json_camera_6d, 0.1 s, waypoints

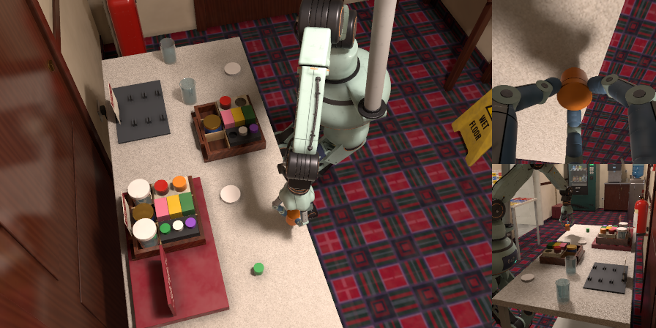R 137 142 1314, 0 56 83, 100 5 -4, 35, tips 0 -25 146, 23 13 146, -22 13 146. Base. Camera 1260, 0 -55 -83
{"arm": {"position": [0.137, 0.142, 1.314], "rotation": [0.066, -0.829, 0.556, 0.998, 0.054, -0.037], "gripper": 0.035, "thumb": [0.000, -0.025, 0.146], "index": [0.023, 0.013, 0.146], "middle": [-0.022, 0.013, 0.146]}, "base": [0.000, 0.000, 0.000]}

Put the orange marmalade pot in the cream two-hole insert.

{"arm": {"position": [0.134, 0.132, 1.319], "rotation": [0.066, -0.829, 0.555, 0.998, 0.049, -0.045], "gripper": 0.020, "thumb": [0.000, -0.015, 0.142], "index": [0.011, 0.006, 0.141], "middle": [-0.010, 0.006, 0.141]}, "base": [-0.001, 0.000, 0.000]}
